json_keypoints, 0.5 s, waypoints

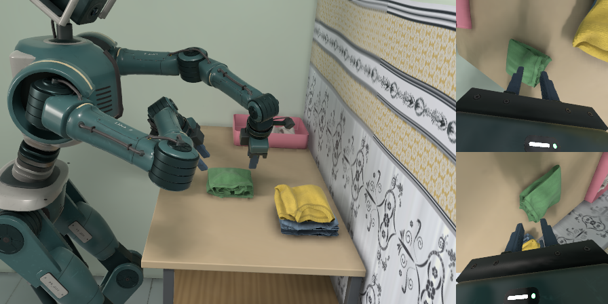R 387 3 126, 53 37 -76, 13 85 50, 34. L 523 16 131, -2 50 -86, 3 -86 -50, 34. Base. Camera 348 -1245 646, 8 93 -37, 100 -6 6
{"right": {"points": [323.2, -41.7, 217.6, 383.1, -20.4, 112.2, 390.0, 26.1, 139.5]}, "left": {"points": [524.9, -43.9, 234.2, 523.8, -7.0, 116.9, 522.1, 39.8, 144.1]}, "base": [0.0, 0.0, 0.000]}

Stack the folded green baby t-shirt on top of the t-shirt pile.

{"right": {"points": [367.9, -19.6, 240.5, 398.9, -15.2, 121.2, 430.2, 26.7, 144.6]}, "left": {"points": [561.0, 62.9, 242.4, 547.4, 74.4, 120.3, 519.1, 119.6, 141.1]}, "base": [-0.1, 0.1, 0.000]}
